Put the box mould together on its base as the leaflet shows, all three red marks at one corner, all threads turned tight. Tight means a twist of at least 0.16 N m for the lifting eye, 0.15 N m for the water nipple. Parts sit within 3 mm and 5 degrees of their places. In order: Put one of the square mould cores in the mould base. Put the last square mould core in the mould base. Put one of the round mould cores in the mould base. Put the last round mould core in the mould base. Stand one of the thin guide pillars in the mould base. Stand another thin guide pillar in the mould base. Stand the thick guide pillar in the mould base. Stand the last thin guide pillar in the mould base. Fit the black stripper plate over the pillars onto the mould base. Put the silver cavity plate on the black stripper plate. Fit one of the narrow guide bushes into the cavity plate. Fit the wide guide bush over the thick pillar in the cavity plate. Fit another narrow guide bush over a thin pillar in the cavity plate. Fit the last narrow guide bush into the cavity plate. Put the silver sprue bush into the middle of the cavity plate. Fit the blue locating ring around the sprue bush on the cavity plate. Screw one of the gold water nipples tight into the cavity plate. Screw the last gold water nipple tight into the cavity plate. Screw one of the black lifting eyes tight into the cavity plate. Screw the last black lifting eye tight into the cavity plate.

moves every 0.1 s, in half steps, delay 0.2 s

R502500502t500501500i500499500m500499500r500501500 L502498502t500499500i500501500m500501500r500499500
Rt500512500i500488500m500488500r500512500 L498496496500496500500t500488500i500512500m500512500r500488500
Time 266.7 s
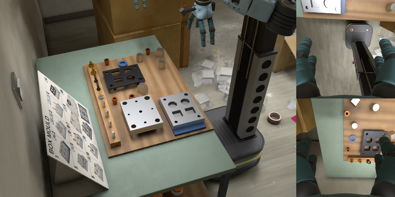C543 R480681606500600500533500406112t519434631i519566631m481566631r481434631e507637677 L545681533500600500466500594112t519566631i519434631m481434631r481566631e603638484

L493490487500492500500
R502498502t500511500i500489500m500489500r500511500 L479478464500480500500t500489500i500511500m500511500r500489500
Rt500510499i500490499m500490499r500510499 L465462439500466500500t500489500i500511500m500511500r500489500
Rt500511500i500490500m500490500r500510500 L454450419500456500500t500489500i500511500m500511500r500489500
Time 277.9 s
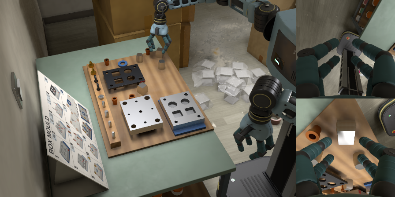C543 R505746599494598480595500468046t519469631i519531631m481531631r481469631e584680615 L569699404500600500435500576022t519519631i519481631m481481631r481518631e636666374

R504520500
hold
hold
Rt500506500i500494500m500494500r500506500
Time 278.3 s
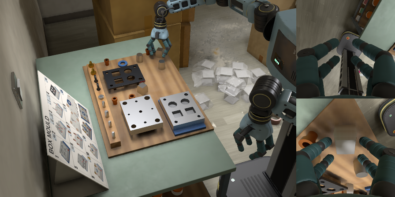C543 R505750599494598480594499467046t519469631i519531631m481531631r481469631e584681615 L569699404500600500435500576022t519519631i519481631m481481631r481518631e636666374

Rt500512500i500488500m500488500r500512500
Rt500512500i500488500m500488500r500512500
Rt500506500i500494500m500494500r500506500
Rt500505498i500491497m500493497r500507497
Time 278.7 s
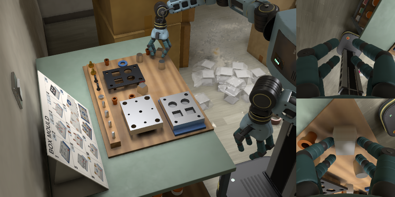C543 R505750599493598480594500467032t519476631i519524632m481523631r481477631e584681615 L569699404500600500435500576022t519519631i519481631m481481631r481518631e636666374

Rt500513495i500478491m500482492r500518492
Rt500522490i500466483m500471484r500529484
Ri500468484m500476487r500524487
Rt500526490i500465483m500482491r500518491
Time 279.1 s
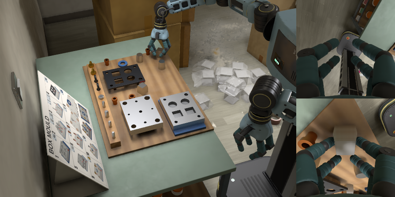C543 R505750599493598480594499467030t519476631i519523631m481507625r481493625e584681615 L569699404500600500435500576022t519519631i519481631m481481631r481518631e636666374

Rt500525490i500464482m500485492r500515492
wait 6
R502496500
hold
hold
R504480500
R504464500
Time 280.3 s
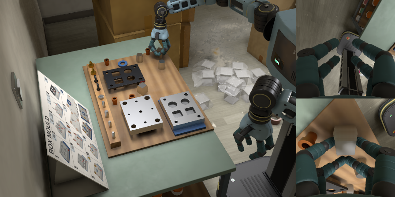C543 R505750599494598480594499467029t519477630i519523631m481505625r481495625e584681615 L569699404500600500435500576022t519519631i519481631m481481631r481518631e636666374

R504444496
R503432490
R506428473502506500500
R508436451502510500500
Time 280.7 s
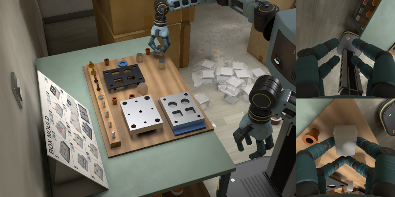C543 R505744599493598480594500467029t519477630i519523631m481505625r481495625e585680615 L569699404501600500435500576022t519519631i519481631m481481631r481518631e636666374

R510452421500518500500
R514470395500524500500
R516482374500530500500
R517490360498532500500
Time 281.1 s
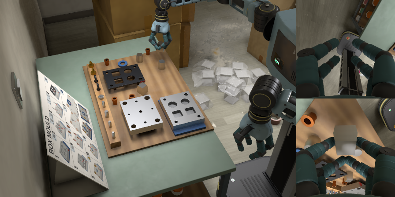C543 R506736589491598481591500459029t519477630i519523631m481505625r481495625e586679616 L569699404501600500435500576022t519519631i519481631m481481631r481518631e636666374

R519494354498534500500
R521496352498534500500
R521496352498534500500
R521496352498534498500
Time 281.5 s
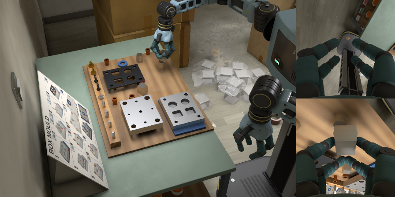C543 R508735566488598483582500443029t519477630i519523631m481505625r481495625e582679614 L569699404501600500435500576022t519519631i519481631m481481631r481518631e636666374

R521496352498536498500e430504453
R521496352498536500500
R521496352500536500500
R521496352500534500500
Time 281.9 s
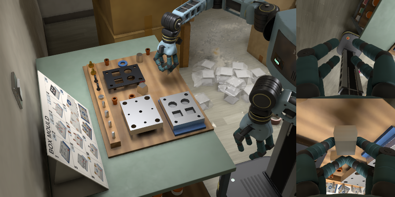C543 R511735542485598485569500428029t519477630i519523631m481505625r481495625e571681607 L569699404501600500435500576022t519519631i519481631m481481631r481518631e636666374

R521496354498534500500
R521496354498536500500
R521496354498536500500e429500391
R521496356498534500500
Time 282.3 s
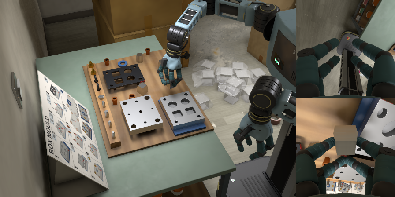C543 R513735518482598488554500416029t519477630i519523631m481505625r481495625e558682593 L569699404500600500435500576022t519519631i519481631m481481631r481518631e636666374

R520502366498532500500
R519508380500530500500
R517512406500524500500
R513512433498516502500
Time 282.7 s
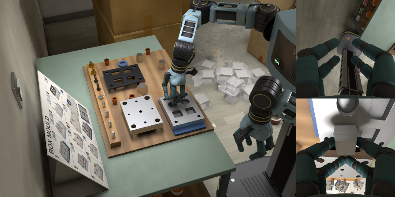C543 R516736496481598492537500407029t519477630i519523631m481505625r481495625e549682574 L569699404500600500435500576022t519519631i519481631m481481631r481518631e636666374

R509508463498510502500
R505502484
hold
L502498504
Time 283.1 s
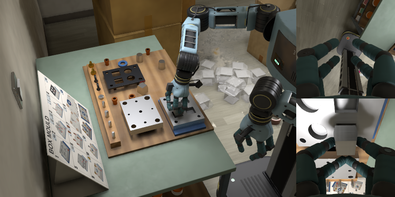C543 R518738487479598493530500405029t519477630i519523631m481505625r481495625e547683566 L569699404500600500435500576022t519519631i519481631m481481631r481518631e636666374

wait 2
Rt500524491i500463481m500484491r500516491
R502498504
R502498506500500498500
hold
R500498504
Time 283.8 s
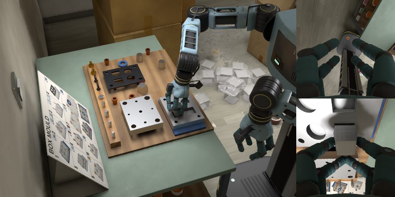C543 R518738487479598493530499404029t519477630i519523631m481505625r481495625e547684566 L569699404500600500435500576022t519519631i519481631m481481631r481518631e636666374

hold
hold
hold
hold
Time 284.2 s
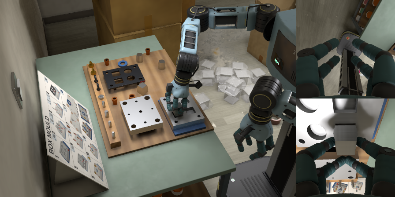C543 R517738487480598493529499404029t519477630i519523631m481505625r481495625e547684566 L569699404500600500435500576022t519519631i519481631m481481631r481518631e636666374

R502498502
R500502502498500498500
R500506502
R500510502
R502510502
R502510502
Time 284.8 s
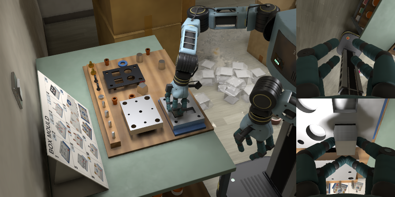C543 R517740487480598492529498404029t519477630i519523631m481505625r481495625e547684566 L569699404500600500435500576022t519519631i519481631m481481631r481518631e636666374

R504510502
R502512502
R502514502t500520493i500468485m500486493r500514493
R502512502t500509498i500486496m500494497r500506497
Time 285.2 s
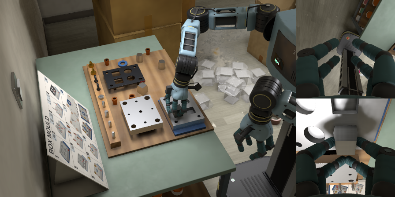C543 R517742487480598492529498404029t519477630i519523631m481505625r481495625e547685566 L569699404500600500435500576022t519519631i519481631m481481631r481518631e636666374

Rt500499500i500501500m500501500r500499500
Rt500497500i500503500m500503500r500497500
R502502504t500495500i500504500m500504500r500496500
Rt500492501i500507500m500515503r500485503
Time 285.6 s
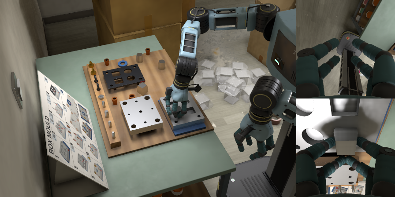C543 R517743487480598492529498404033t519476630i519525631m481507626r481493626e547686566 L569699404500600500435500576022t519519631i519481631m481481631r481518631e636666374

Rt500491501i500507500m500518504r500482504
Rt500490501i500506500m500517504r500483504
Rt500491501i500501500m500511503r500489503
Rt500493500i500498499m500507501r500493501
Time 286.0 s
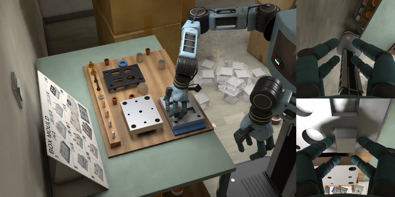C543 R517743487481598492529498404046t519469631i519531631m481522629r481478629e547686566 L569699404500600500435500576022t519519631i519481631m481481631r481518631e636666374

Ri500498500m500504501r500496501
R500500502t500497500
Rt500499500
R502498502t500503500
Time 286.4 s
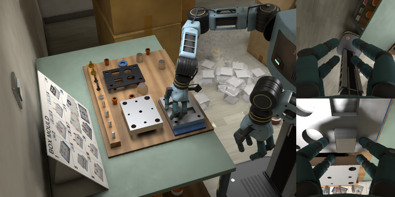C543 R517743487481598492529498404051t519463631i519530631m481529631r481471631e547686566 L569699404500600500435500576022t519519631i519481631m481481631r481518631e636666374

Rt500507500
Rt500507500
Rt500507500
Rt500508500
Rt500508500
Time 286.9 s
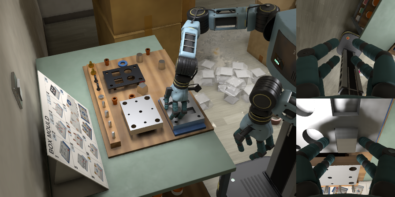C543 R517743487481598492529498404049t518465631i519530631m481529631r481471631e547686566 L569699404500600500435500576022t519519631i519481631m481481631r481518631e636666374

Rt500509499
Rt500509499
Rt500510499
hold
Rt500511498
hold
Rt501512498
R504490496
R504478496t501513498
R502456498498498500500t500513497
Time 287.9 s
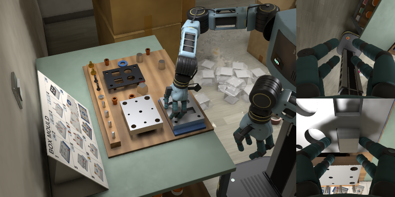C543 R517743488480598493530499405046t519468632i519530631m481529631r481471631e547686566 L569699404500600500435500576022t519519631i519481631m481481631r481518631e636666374

R498440504500492500500t500498500i500501500m500502500r500498500
R489436515500478500500t499491501
R478446528500460500500t500490502
R467466543500438500500
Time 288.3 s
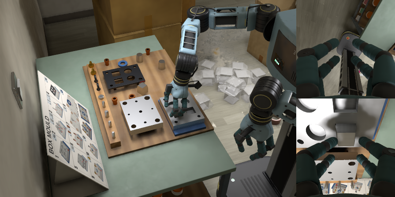C543 R517736487480598492532498405037t519477630i519530631m481530631r481470631e547683567 L569699404500600500435500576022t519519631i519481631m481481631r481518631e636666374

R456484556500418500500t500497500
R451500566500404500500
R447508572500394502500
R448512578500390502500
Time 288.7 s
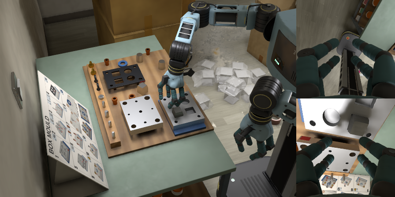C543 R511731494485598486563498422046t519469631i519531631m481531631r481469631e549682574 L569699404500600500435500576022t519519631i519481631m481481631r481518631e636666374

R446514580500388502500
R448514582500388502500
R448514584500388502500
R451514586500388502500
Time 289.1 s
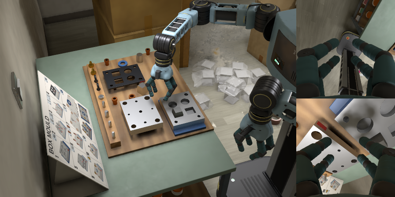C543 R503733506496598480596498472046t519468631i519531631m481531631r481469631e551683579 L569699404500600500435500576022t519519631i519481631m481481631r481518631e636666374

R451514588500388502500
R452518584498394502500
R456524578498404504500
R465526563500424502500
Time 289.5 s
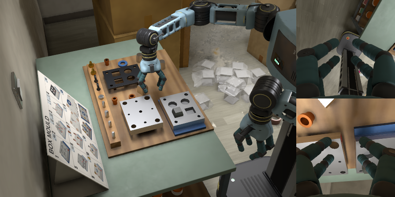C543 R494735520509598481594498534046t519468631i519531631m481531631r481469631e550684577 L569699404500600500435500576022t519519631i519481631m481481631r481518631e636666374

R475524546500442504500
R486516529502464502500
hold
hold
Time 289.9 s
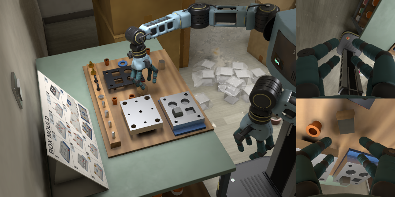C543 R488740530515598485572500569046t519468631i519531631m481531631r481469631e549685573 L569699404500600500435500576022t519519631i519481631m481481631r481518631e636666374

hold
hold
hold
hold
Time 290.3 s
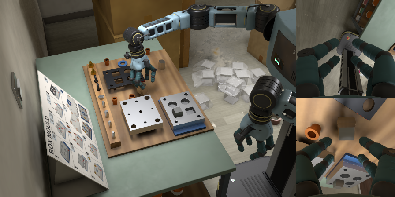C543 R488740531516598486568499573046t519468631i519531631m481531631r481469631e549685572 L569699404500600500435500576022t519519631i519481631m481481631r481518631e636666374

hold
R504498500
hold
hold
R502500500
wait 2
R504512502
R504526504
R504540504
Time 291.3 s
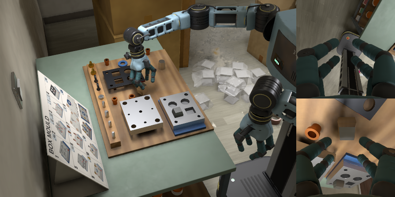C543 R488740531516598486569499573046t519468631i519531631m481531631r481469631e549685572 L569699404500600500435500576022t519519631i519481631m481481631r481518631e636666374

R504546502
R504542502
R504534502498500502500
hold
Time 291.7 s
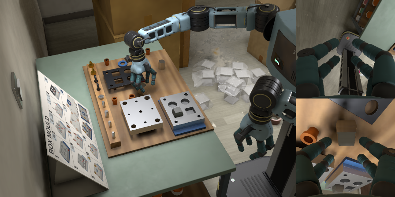C543 R488747531516598486569499573046t519468631i519531631m481531631r481469631e549688571 L569699404500600500435500576022t519519631i519481631m481481631r481518631e636666374

hold
R502502500
R502500500500500500500t500506500i500494500m500494500r500506500
Rt500512500i500488500m500488500r500512500
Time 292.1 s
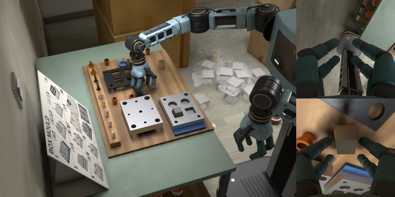C543 R488750531515598486569500573046t519468631i519531631m481531631r481469631e549689572 L569699404500600500435500576022t519519631i519481631m481481631r481518631e636666374

Ri500487500m500488500r500512500
Rt500508500i500492500
Rt500503498i500490496m500493497r500507497
Rt500512495i500476490m500483492r500517492
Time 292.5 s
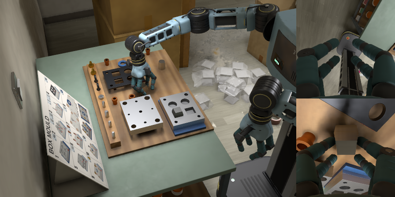C543 R488750531515598486569500573032t519477631i519525632m481521631r481479631e549689572 L569699404500600500435500576022t519519631i519481631m481481631r481518631e636666374

Rt500521491i500465482m500472485r500528485
Rt500521491m500476487r500524487
Rt500524490i500463482m500483491r500517491
hold
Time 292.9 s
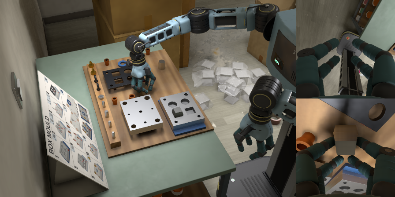C543 R488750531515598486569500573030t519477630i519523631m481506625r481494625e549689572 L569699404500600500435500576022t519519631i519481631m481481631r481518631e636666374

Rt500524491
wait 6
R502496502
hold
hold
R504480500
R506464500500498500500
R515446491500492500500
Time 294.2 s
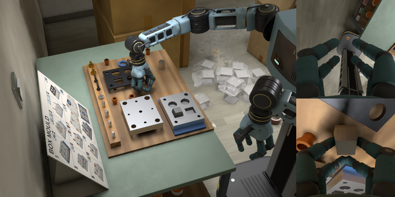C543 R488750531516598486569500573029t519478630i519523631m481505625r481495625e549689572 L569699404500600500435500576022t519519631i519481631m481481631r481518631e636666374

R531438482500484500500
R553438464500472500500
R574442448500458500500
R597454432500446500500
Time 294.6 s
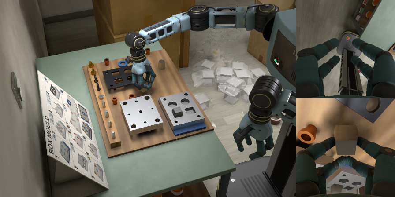C543 R491743529516598486565500576029t519478630i519524631m481505625r481495625e549686575 L569699404501600500435500576022t519519631i519481631m481481631r481518631e636666374

R612462421500436500500e498486502
R620466414500432500500
R624468412500428498500
R624470412500428498500
